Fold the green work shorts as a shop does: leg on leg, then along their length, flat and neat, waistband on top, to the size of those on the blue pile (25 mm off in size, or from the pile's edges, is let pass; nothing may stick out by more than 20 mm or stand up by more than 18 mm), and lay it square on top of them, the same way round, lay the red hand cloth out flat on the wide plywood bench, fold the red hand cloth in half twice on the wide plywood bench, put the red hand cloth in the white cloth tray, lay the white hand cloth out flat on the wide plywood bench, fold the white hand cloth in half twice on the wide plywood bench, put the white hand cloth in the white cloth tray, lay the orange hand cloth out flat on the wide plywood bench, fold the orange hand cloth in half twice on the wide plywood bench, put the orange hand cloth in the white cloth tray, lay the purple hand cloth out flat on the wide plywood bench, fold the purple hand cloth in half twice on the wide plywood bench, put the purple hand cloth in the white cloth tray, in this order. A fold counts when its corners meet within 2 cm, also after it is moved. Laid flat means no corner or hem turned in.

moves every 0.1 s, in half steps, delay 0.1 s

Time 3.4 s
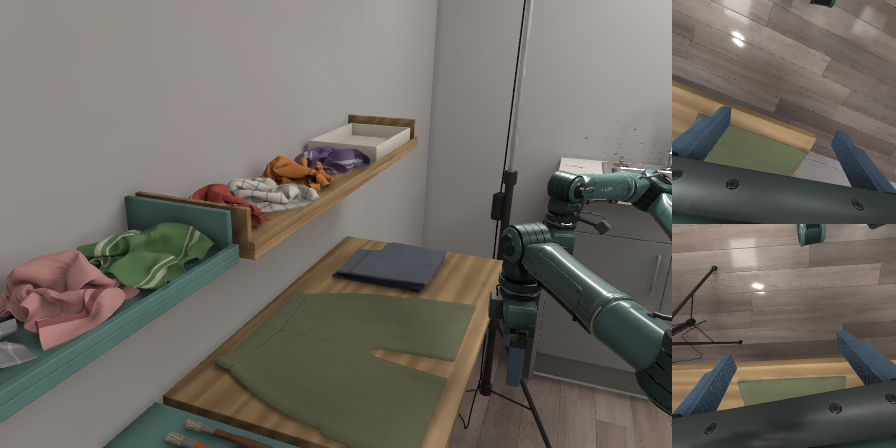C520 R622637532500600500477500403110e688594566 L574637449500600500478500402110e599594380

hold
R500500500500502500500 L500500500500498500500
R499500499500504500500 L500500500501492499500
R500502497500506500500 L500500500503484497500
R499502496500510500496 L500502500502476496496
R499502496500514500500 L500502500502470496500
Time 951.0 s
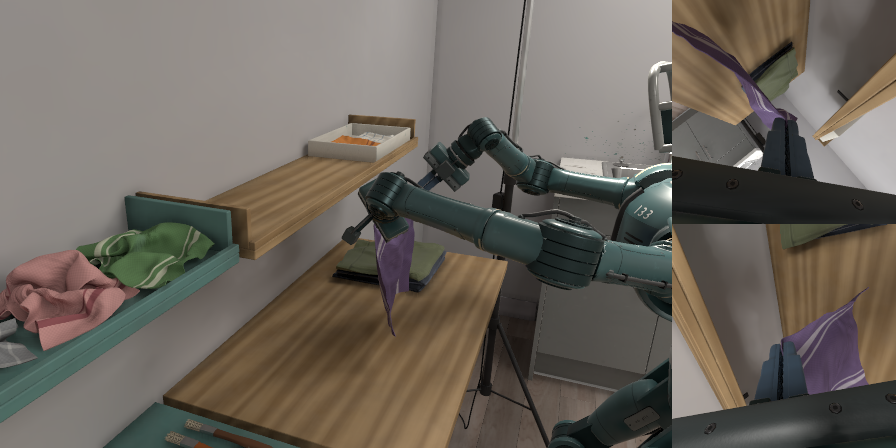C520 R547599573432571518569571482002e633596607 L522599519501553585450427546002e578575423

hold
hold
hold
hold
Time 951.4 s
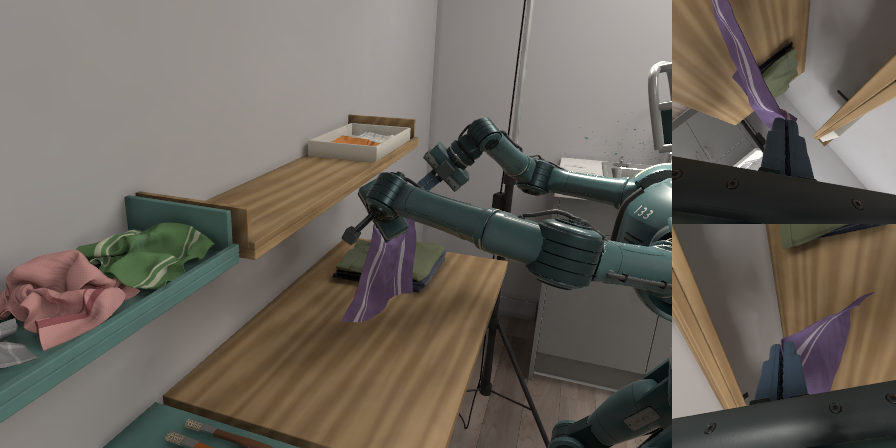C520 R547599573432571518569570482002e633596607 L522599519501553585450427546002e578575423

hold
hold
hold
hold
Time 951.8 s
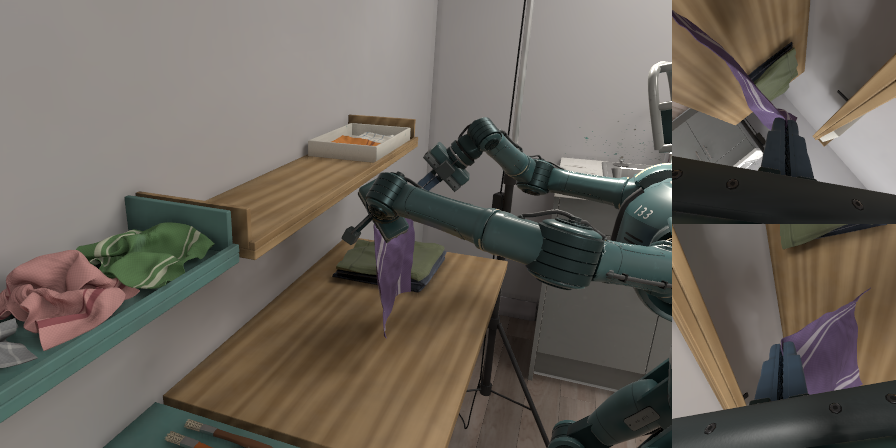C520 R547599573432571518569570482002e633596607 L522599519501553585450427546002e578575423

hold
hold
hold
hold
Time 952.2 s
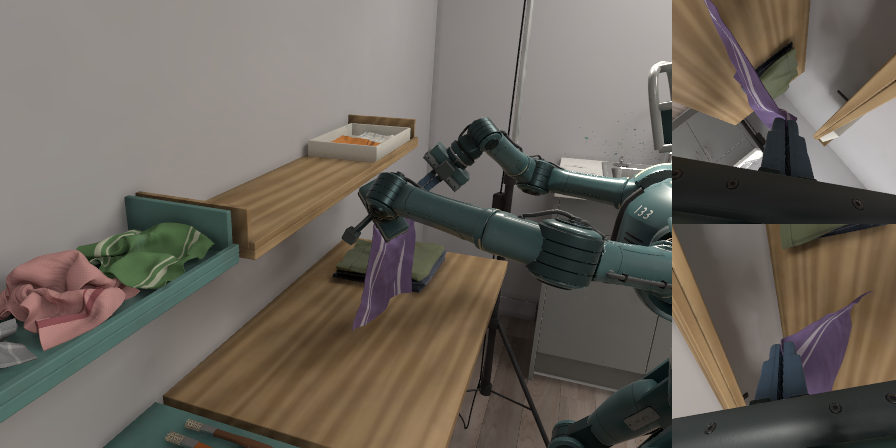C520 R547599573432571518569570482002e633596607 L522599519501553585450427546002e578575423

hold
hold
hold
hold
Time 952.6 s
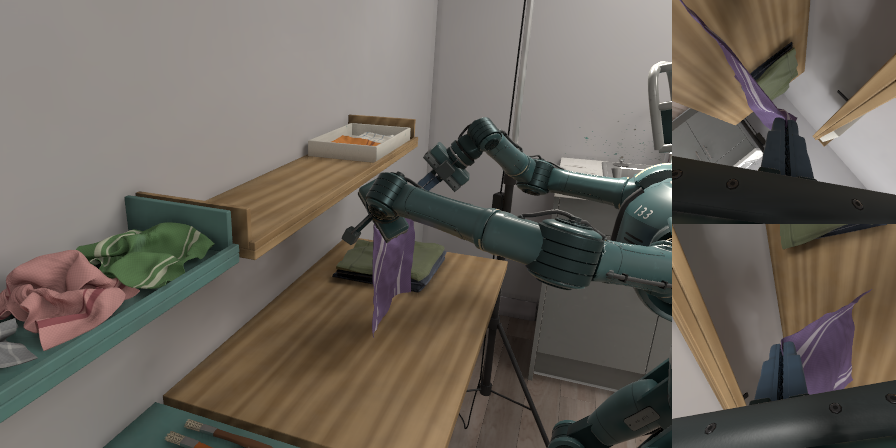C520 R547599573432571518569570482002e633596607 L522599519501553585450427546002e578575423

hold
hold
hold
hold
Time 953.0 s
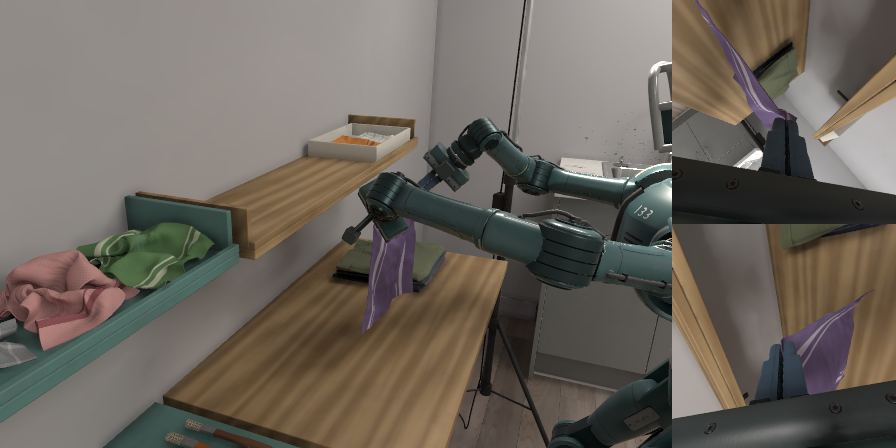C520 R547599573432571518569570482002e633596607 L522599519501553585450427546002e578575423

hold
hold
hold
hold
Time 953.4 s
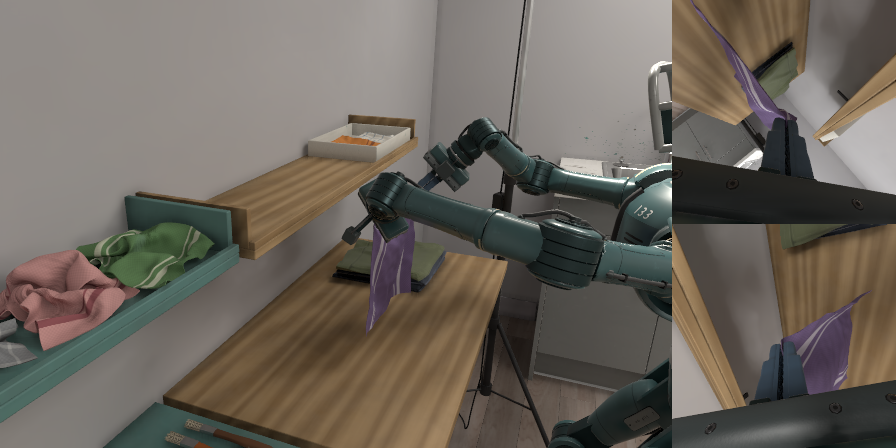C520 R547599573432571518569570482002e633596607 L522599519501553585450427546002e578575423

hold
hold
hold
hold
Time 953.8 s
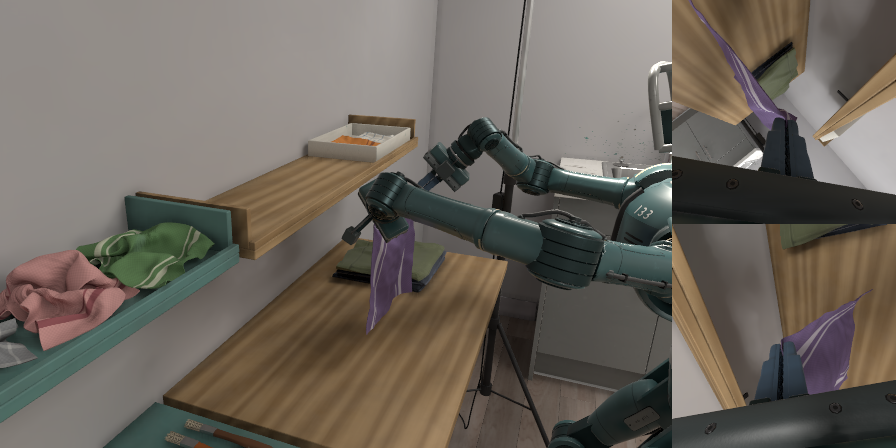C520 R547599573432571518569570482002e633596607 L522599519501553585450427546002e578575423

hold
hold
hold
hold
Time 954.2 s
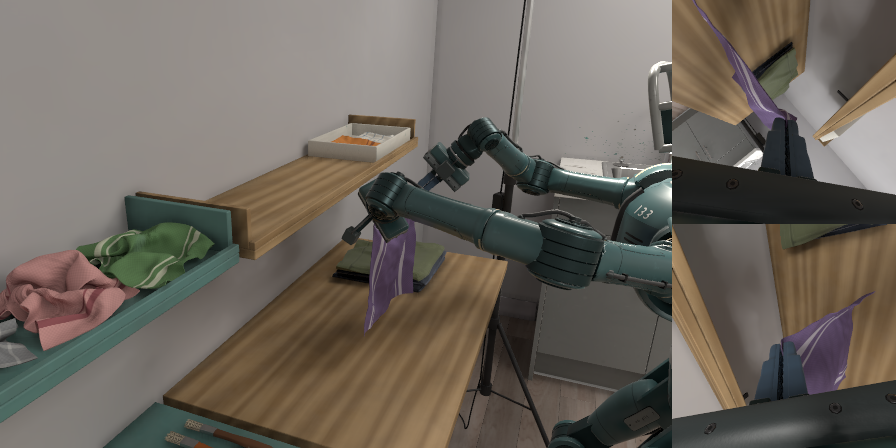C520 R547599573432571518569570482002e633596607 L522599519501553585450427546002e578575423

hold
hold
hold
hold
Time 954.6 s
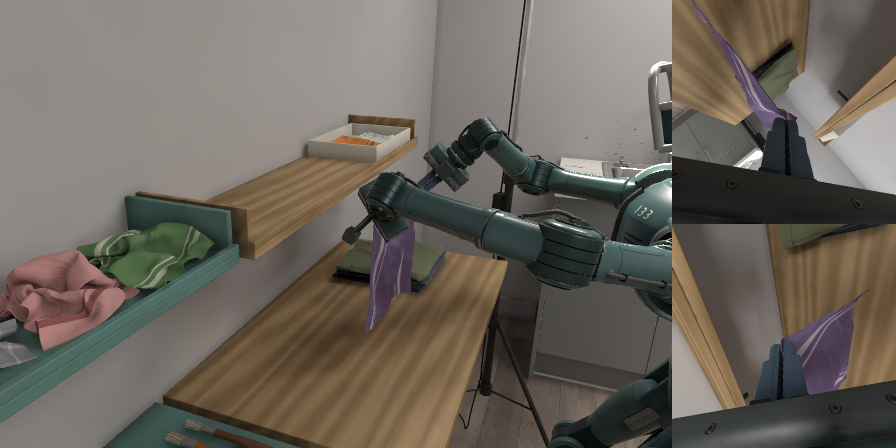C520 R547599573432571518569570482002e633596607 L522599519501553585450427546002e578575423

hold
hold
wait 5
R494504505501500501500 L494504503503496500500
R485510511501500504500 L484510507506494500500
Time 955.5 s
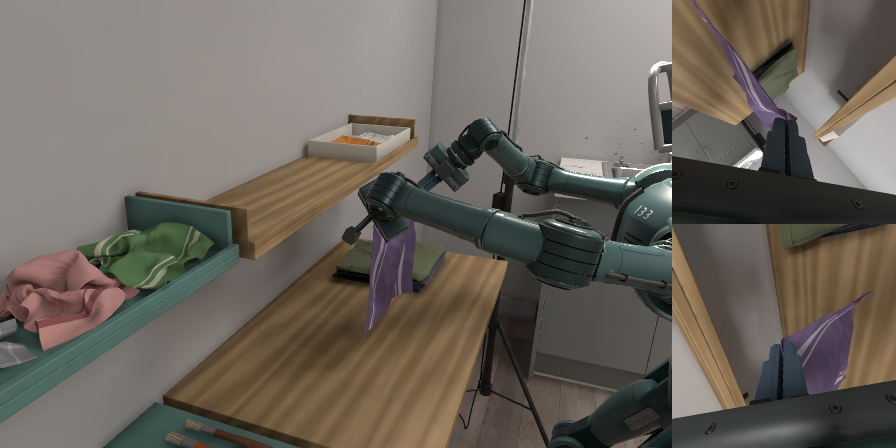C520 R547599573432571518568571482002e633596607 L522599519500553585450426546002e578575423

R473518517503500506500 L473518512511490500500
R462524524503500509500 L467524517516484502500
R458524526501500510500 L464526517517482503500
R461524526504500510500 L461524517518482502500
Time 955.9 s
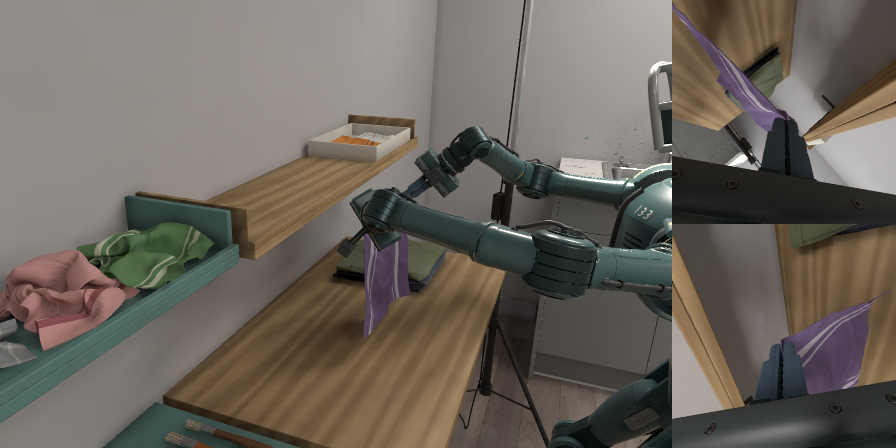C520 R540603578428567519565574483002e634599608 L516603522492545589447422534002e576579423

R463520521504498510500 L463522516517482501500
R464520517502500511500 L466520516517482501500
R464518517502502511500 L466518516516484502500
R464516517502500511500 L466518516513486502500
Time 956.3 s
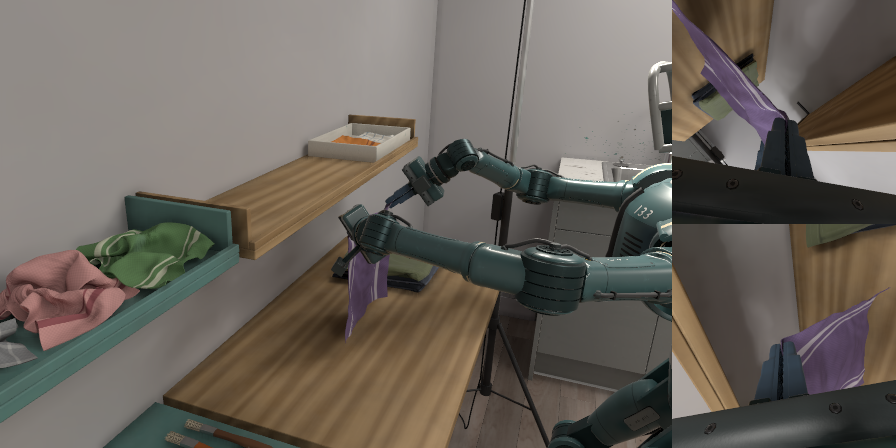C520 R532608582423561520559580485002e634603607 L508608526480533592445418517002e575586424

R467516514502500511500 L468516516511488500500
R471516513502502511500 L470512515511488500500
R478514509504502513500 L477512511511488500500
R487514507504502510500 L484514507511490500500
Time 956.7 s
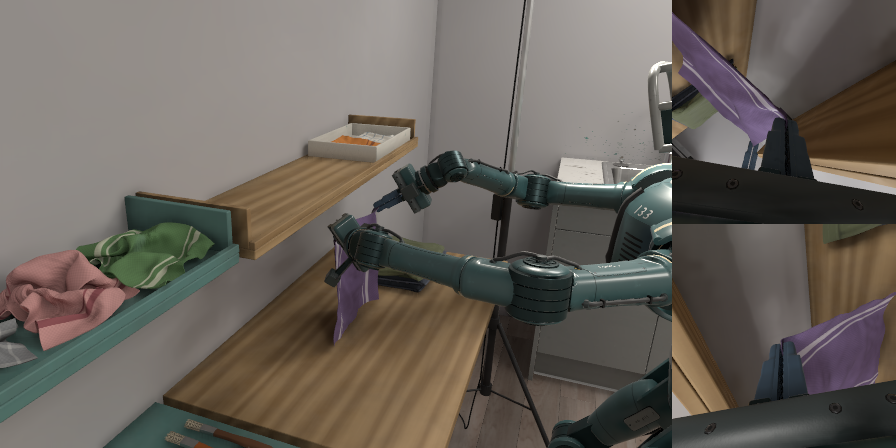C520 R525611586418553522551585486002e633606606 L501611529471525592444417505002e573592428

R497516503 L496516501504494502500
R504516499 L504518496499500501500
R511518495 L511518495497502503500
R514518492499500499500 L514518495496502504500
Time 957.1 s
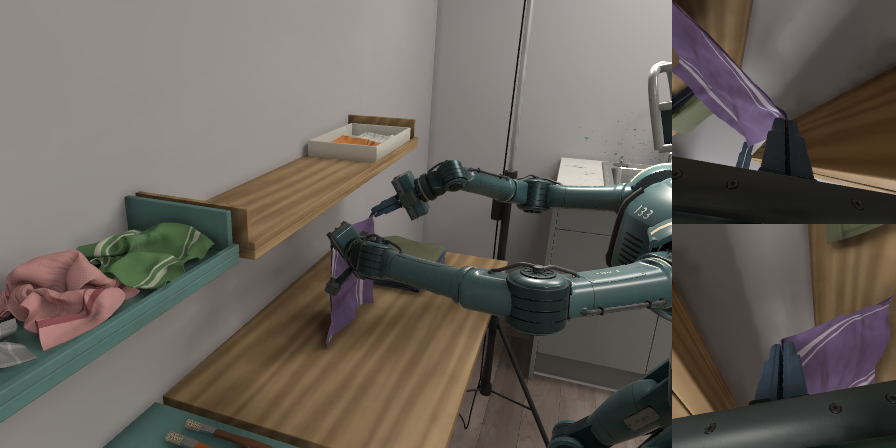C520 R525615586417550523549586487002e634609606 L500615529468522592445417501002e572596428

R517518492499500496500 L517518492494504503500
R520520492499500496500 L520520489490508501500
R526524490497500494500 L526522490489512502500
R529524487499500493500 L529524487487512504500
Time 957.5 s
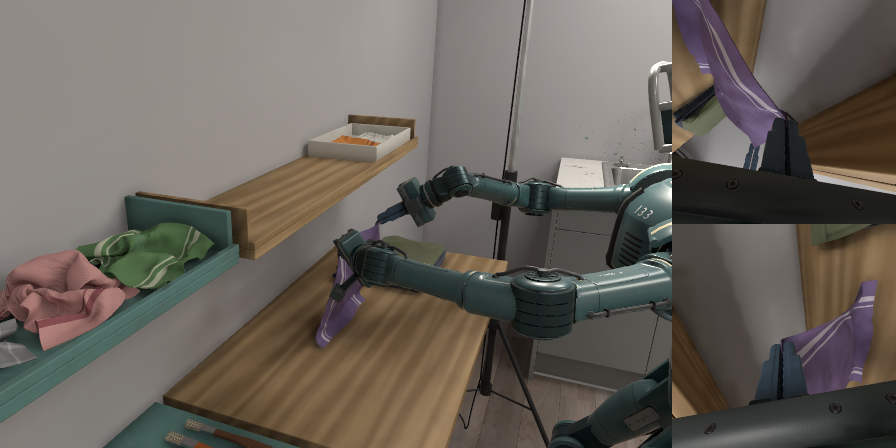C520 R529620584418553523551585486002e635612608 L504619527471527592447416508002e573596425

R532524484499500493500 L532526484484514504500
R534526484499500493500 L534526484484514504500
R534530487499500493500 L536530486486514505500
R533532486497500494500 L534532484487514507500
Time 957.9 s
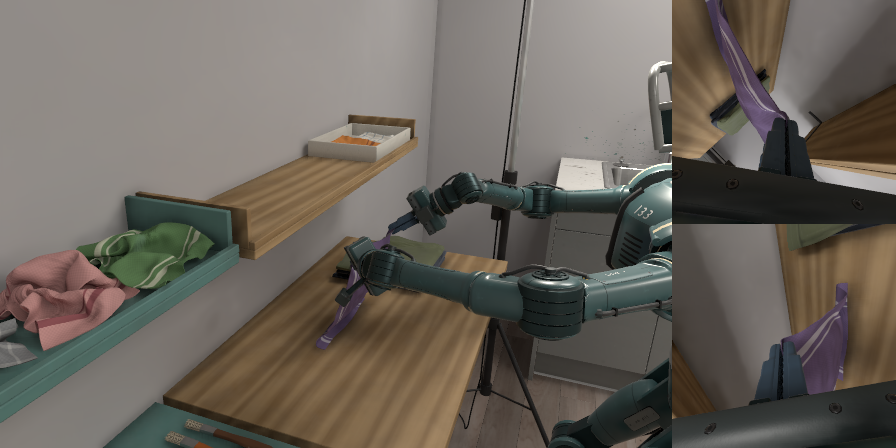C520 R536625580421557522555582485002e638614610 L512625524480536591451416523002e575594422

R534536484497502494500 L534534484487514507500
R537538484499502496500 L537538484486514508500
R536538483499502496500 L537538484486514508500
R537540484500502494500e514512509 L537538484487514507500
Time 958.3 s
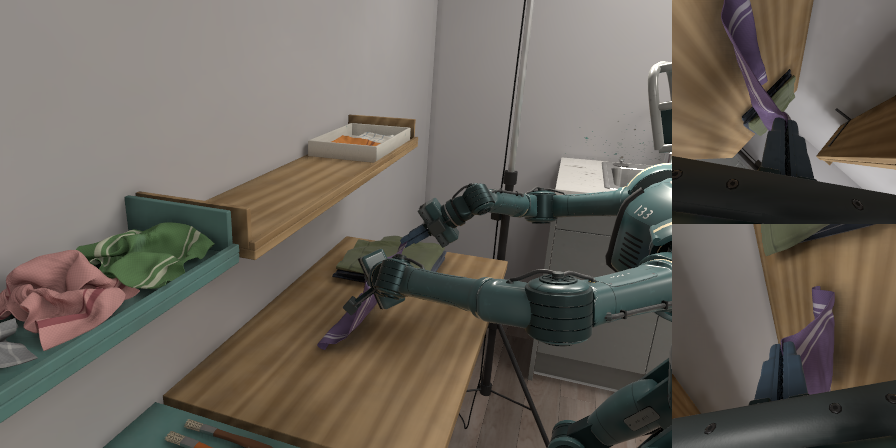C520 R544633577423560522558580484002e641619611 L520633521487545588459416536002e577594418

R539540483499500493500 L537540481487514507500e506494489
R537540484497500494500 L537540481486514508500
R536540483499502496500 L536540483487514507500
R536540483499502496500 L536540486489512505500
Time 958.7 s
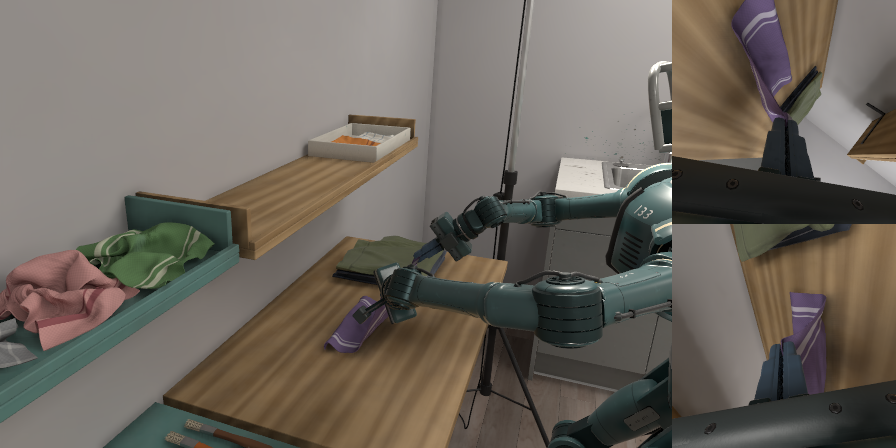C520 R553642573426564522561577482002e645622613 L528642517493553585468419548002e578593415

R536538483499502496500 L537540484490512507500
R536538486499502496500 L536538483491510508500
R537540484 L536540483493510507500
R536542483500502497500 L537540484493512507500
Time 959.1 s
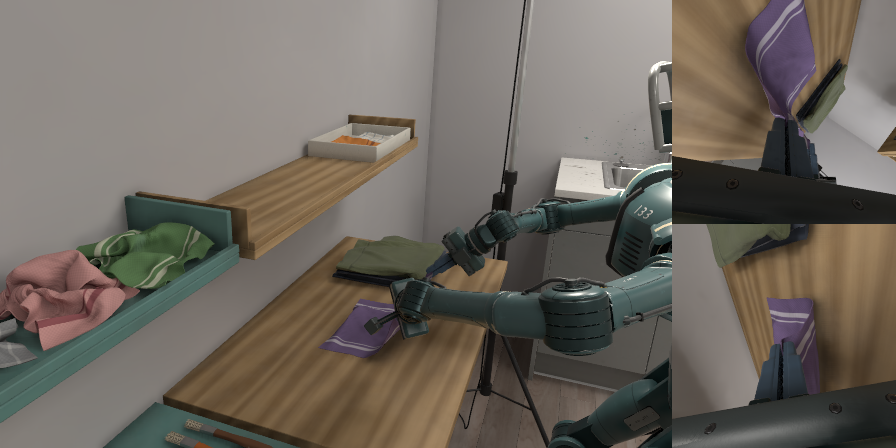C520 R561651570428566522563575481002e648627613 L536651513497559581477421556002e580594412

R536542483499502496500 L536540483491510505500
R536540483499502496500 L536540483491510505500
R534536484 L534538484493510507500
R534536484499500496500 L534538484493510507500
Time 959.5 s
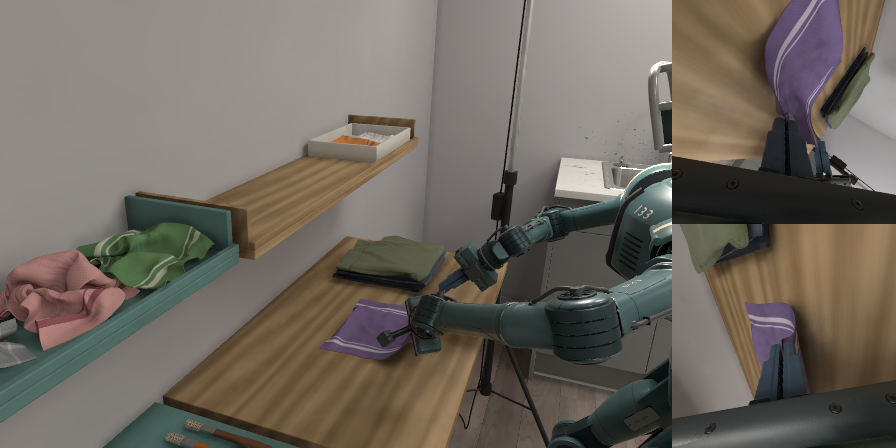C520 R569660566430568523564574479002e651632613 L544660509501563577485424563002e582596409

R533534486499502496500 L533536486493512507500
R532534487 L532534487493510507500
R530534485500502497500 L532532487493510507500
R530530488 L530530485496510507500
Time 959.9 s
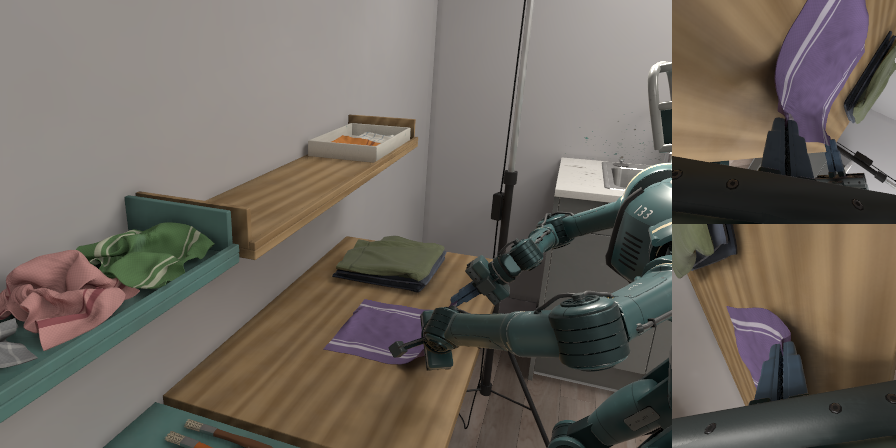C520 R576667562432569523566572478002e654636612 L552667506503567574494426567002e583597408

R530528485499502499500 L527528485496510507500
R527526488 L529526487496508507500
R523524489 L526524490497508506500
R520520492500500497500 L520518492497506506500
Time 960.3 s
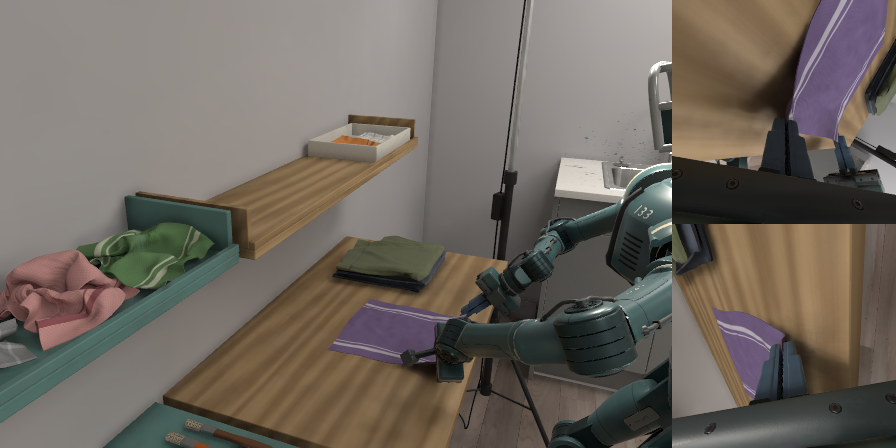C520 R582673560433570524566571477002e657640611 L558673503505570571503429570002e584598406

R516516493 L514514492497504503500
R511510495 L511512495
R507506496 L507508496
R506504497 L503504497
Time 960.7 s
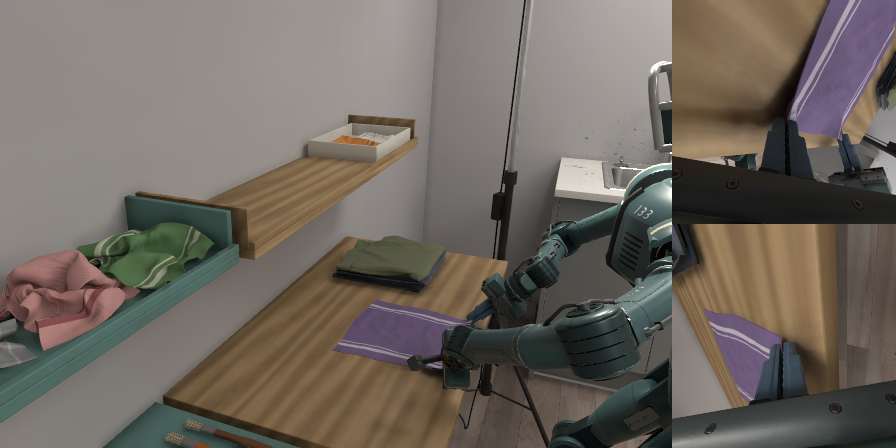C520 R585676558433571524567571477002e658642610 L561677502505571570506430571002e585599405

L501500499
hold
L500500500
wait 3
R503500503
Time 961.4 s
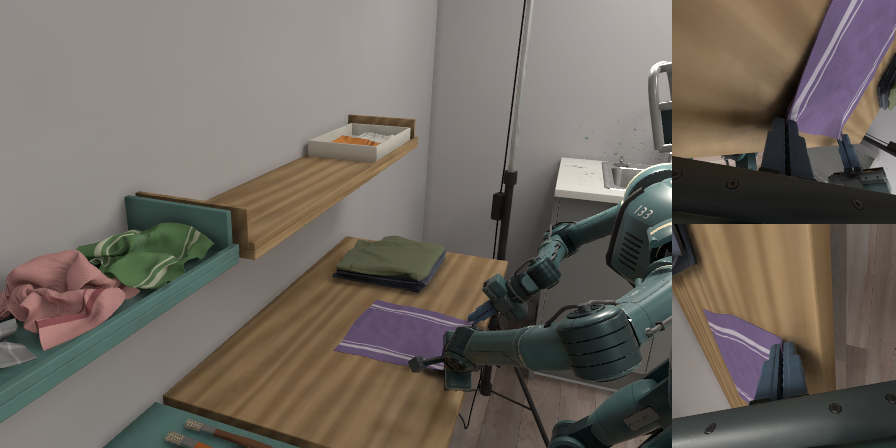C520 R586677558434571524567571477002e659643610 L561677502505571570506429571002e585599405

R504500507499502501500 L501500499
R507500507
R505500506 L500498497
R503500503 L500498497
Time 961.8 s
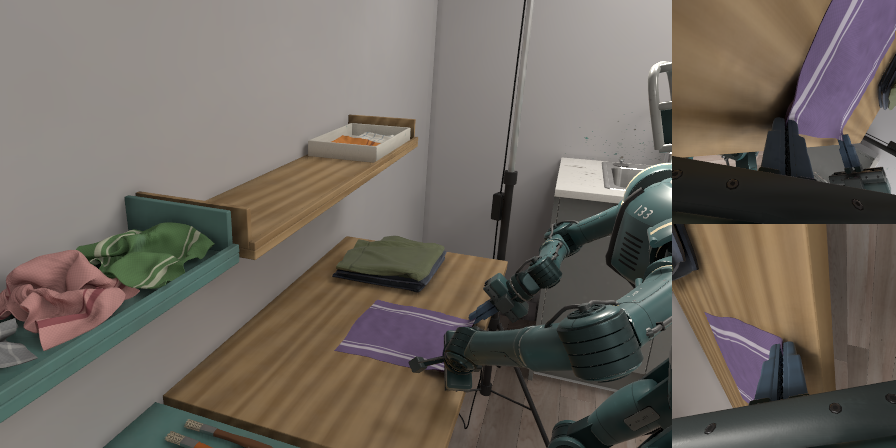C520 R587677559433571524566571476002e660643611 L562677501505571570506429571002e585599405

hold
hold
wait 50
R500498500500500500505 L500500500501500499510
L500500500501500499506
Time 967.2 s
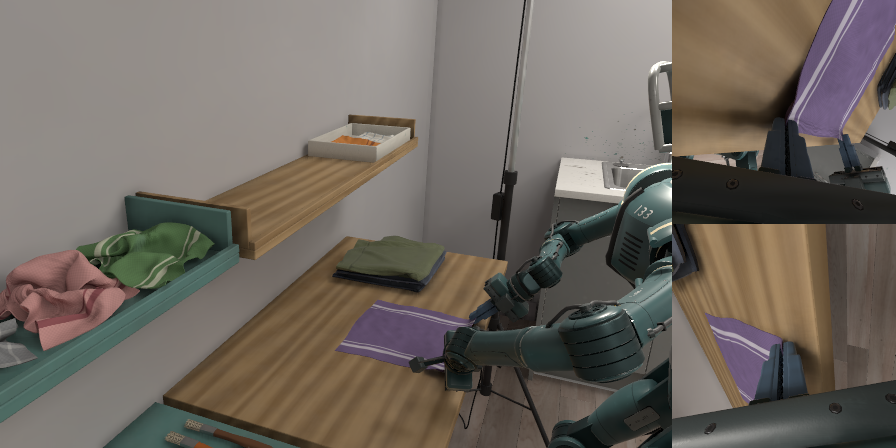C520 R587677560433571524566571476003e661642612 L562677501505571570505429571002e586599404

R500498500500500500505 L500500500500500500503
hold
R500498500500498500505 L500498500500500500506
R500498500
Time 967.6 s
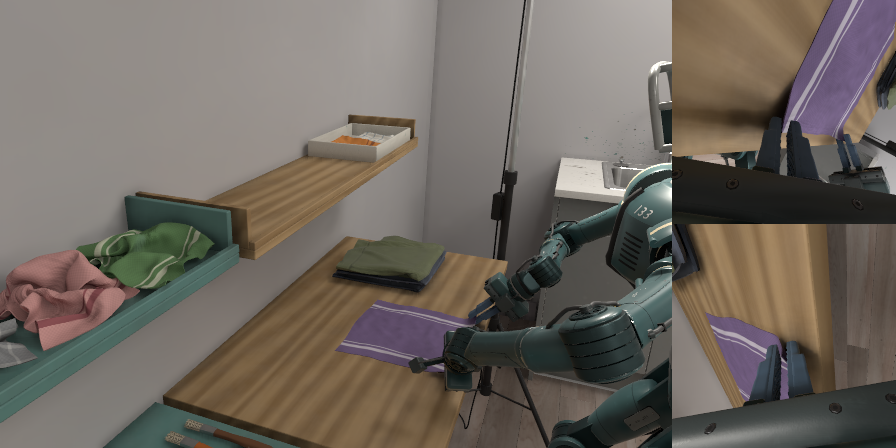C520 R587676560433571524566571476012e660642612 L562677501506570571505429570012e586599404

R503498500 L500498497
R508496500 L499498493
R513496499501500499500 L499496487500502503500
R521498499500500497500 L498496477498504504500
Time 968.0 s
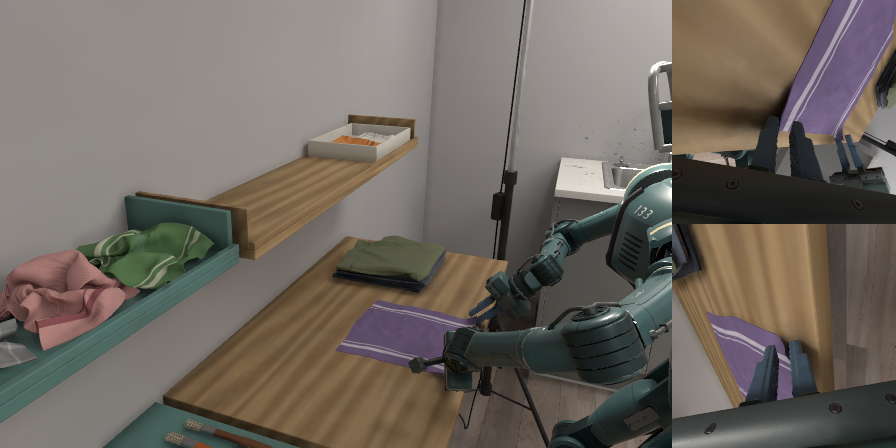C520 R588676560433571523567571477014e661642612 L561676500506570571506429570014e586599403

R528496501497500497505 L497496470497504506505
R527492505496500496500 L492492471496510507500
R521488508495498494505e512484519 L492488474494516511505
R518482513492498494500e515478525 L491482478492522515500
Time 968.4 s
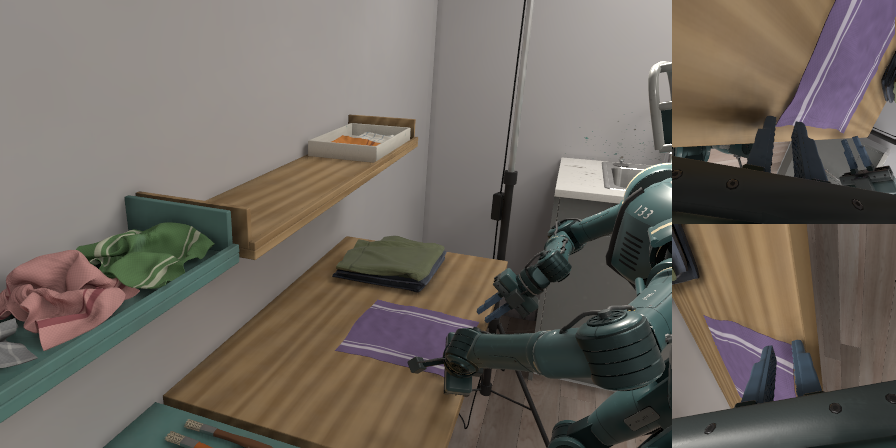C520 R594674560435573521569568475022e664642614 L560674494506573569514431571021e590599400

R518474516490498493500e512488513 L489476480491526520503e504484496
R514474515489496491500e516478523 L489474485492526521500
R509476513489496491504e513470523 L492474491492526518500
R504478510489498491500e508474517 L493478498494526517500
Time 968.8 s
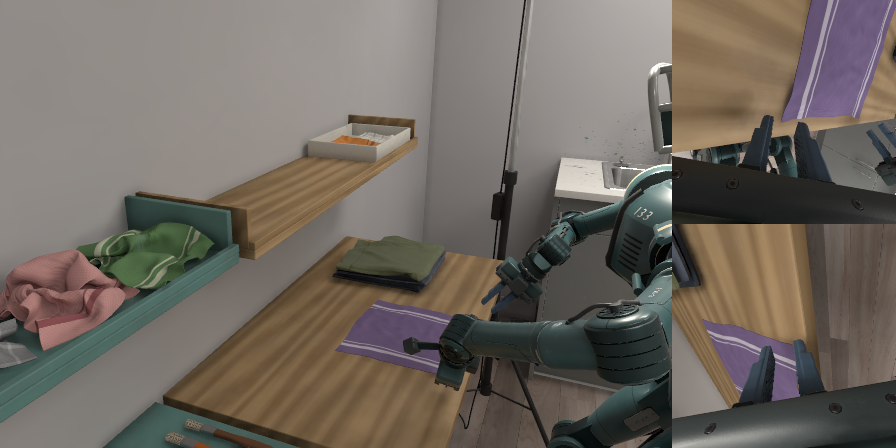C520 R597669563439578514573562472026e667637619 L558669490508577563537439570024e591596398

R498482507488500490500 L491482503494528517503
R493482507488500490500 L489482505492528515500
R490480510489498488500 L486480508492528515500
R484482512489498488500 L484482509495528515500
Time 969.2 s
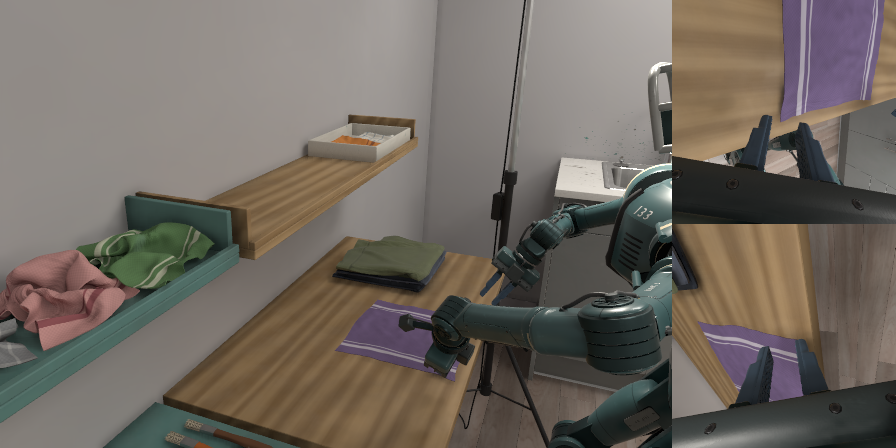C520 R597665565446584507578553467026e668633622 L556665491511582556558449563027e589593401

R480484513488500487504 L483484511495528515503
R477484513488500487500 L481484512494530514500
R474484513488498490503 L480486513492528515500
R474486513488498490500 L478486515494528517500
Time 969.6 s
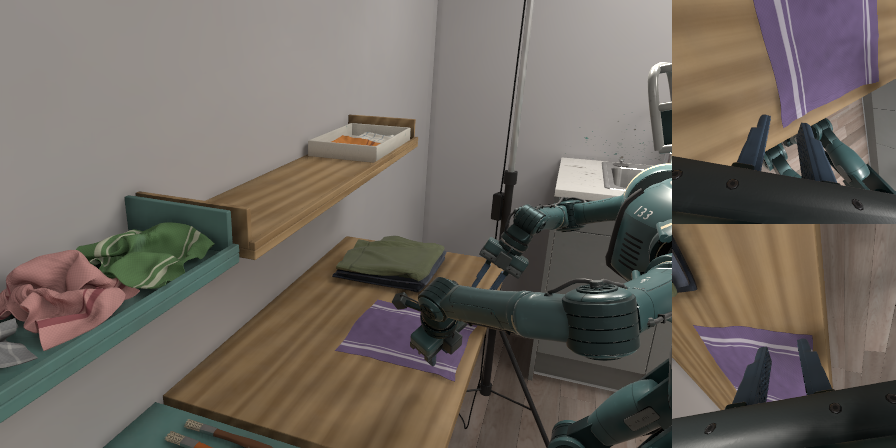C520 R592661568454589498583542464031e666629624 L552661493513586550576459550030e585591405

R474488513488500490500 L478488515495528515500
R473490512489500488500 L478492515495528515500
R473492512489500488500 L478494515495528515504
R474496510489500488500 L478496515494530514500
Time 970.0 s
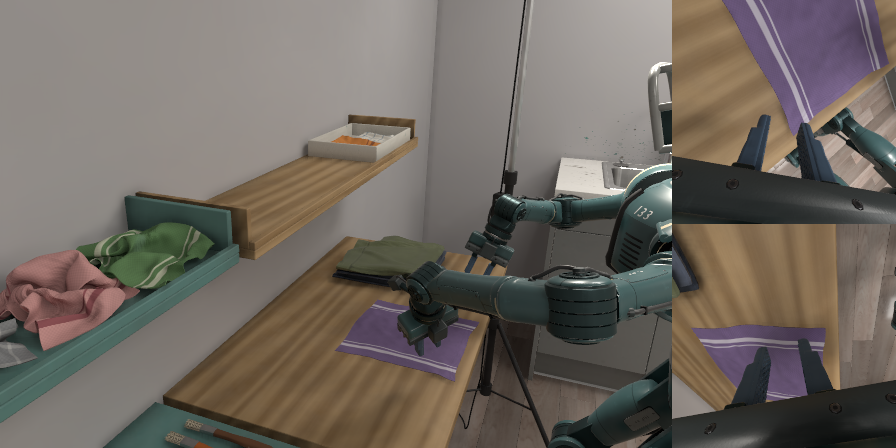C520 R586658571462592490586532461031e663626623 L547659496513589544590471533031e581590412

R474498510492500488504 L481498515495530513500
R473498509495498489500 L482498516495530513500
R473498506496498490500 L482498519495530513500
R473498506496500490500 L482498522497530511500
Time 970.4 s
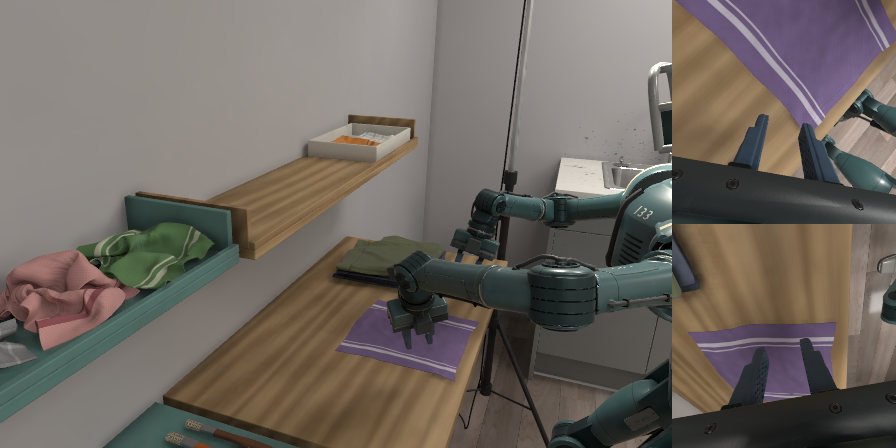C520 R580658573471594484589521460035e658625621 L543658500513592537597481512034e577589419

R469500507496502490500 L482498522497530511503
R467500506495500489500 L482500522497530511500
R467498503495500489503 L482500525497530511503e486492541
R467498503496500490500 L481500526497530511500
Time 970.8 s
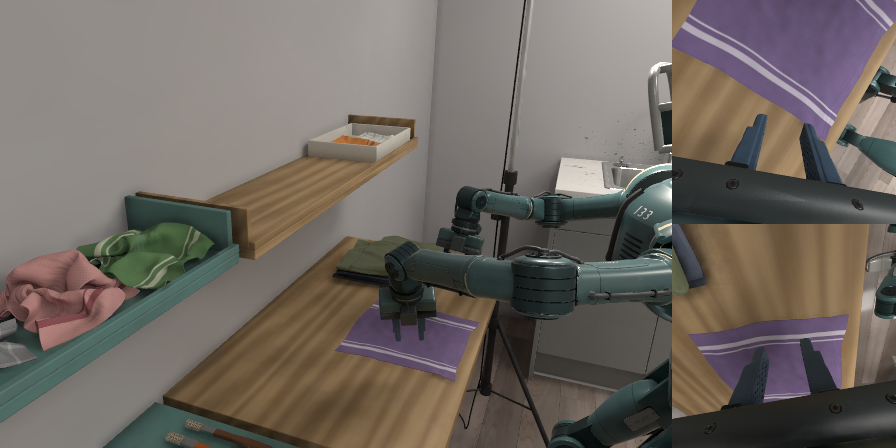C520 R573658574479596481590512459035e651624618 L539658505513594531599490489038e573589427

R465500503496500490503 L482498528497530511500
R465502503496500490500 L484500526497530511500
R466500502496500490500 L484500526497528511500
R474500502497500494500 L488500519497520508500
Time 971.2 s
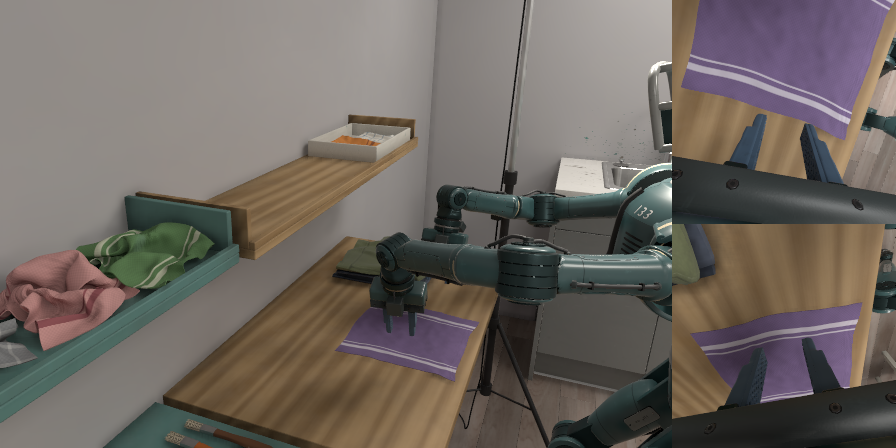C520 R565658575487597478591503459040e643621612 L535658511512596526594497466038e571588436

R484500501499500496500 L493500512498512504500
R493498501 L497500506500506503500
hold
hold
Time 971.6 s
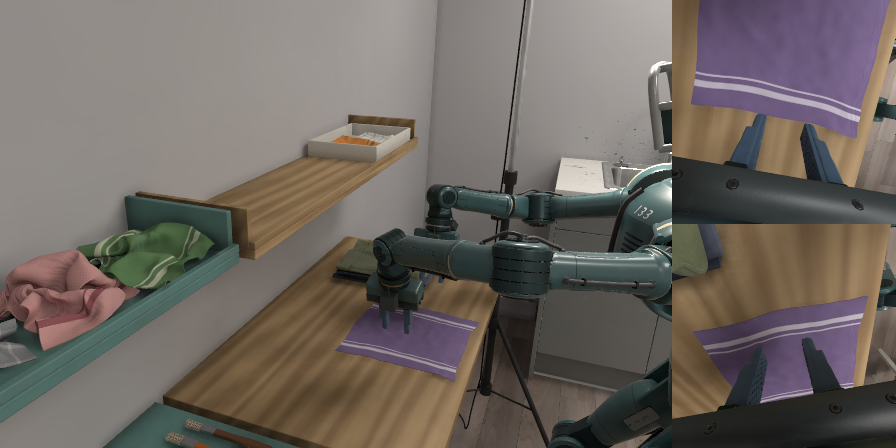C520 R562657575490597476591500459040e639619608 L534658513511596524591500458038e570589440

hold
R497510497 L499508501
R494520497 L501518504
R492534494 L503532509
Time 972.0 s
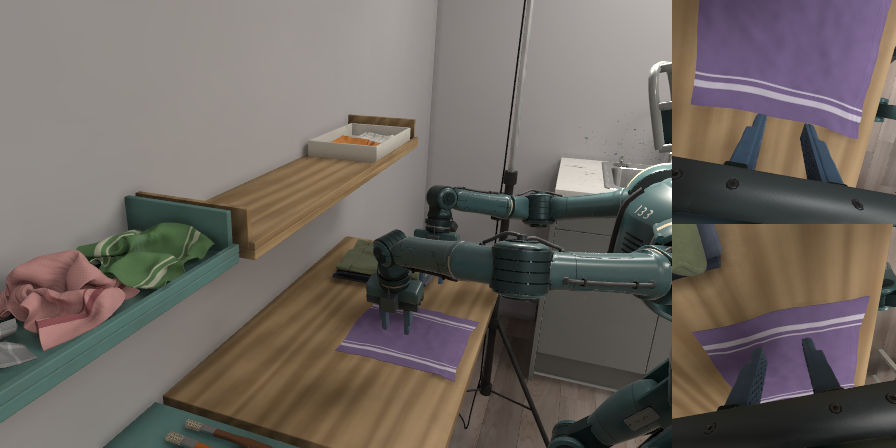C520 R562659575490597477591500459040e639620608 L533659514511596524591500459038e570589440

R489544491 L502542511
R490546490 L501546510
R490542490 L503542509
R493536496 L504536507
